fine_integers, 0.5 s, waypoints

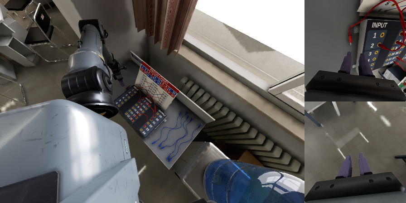R -278 33 820, -51 5 -86, -2 100 7, 24. L 37 622 892, 4 -41 -91, 33 -86 40, 24. Base. Head 74 69. Camera 175 54 1745, 10 35 -93, 96 -27 0
-27787,3326,82039,444,-26026,-845,2378,3743,62240,89178,26817,4686,-400,2406,0,0,0,12929,11988

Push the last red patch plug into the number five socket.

-27786,3311,82008,443,-26020,-844,2378,3216,63039,86886,26868,4892,-675,2406,-15,-7,-1,12928,11989
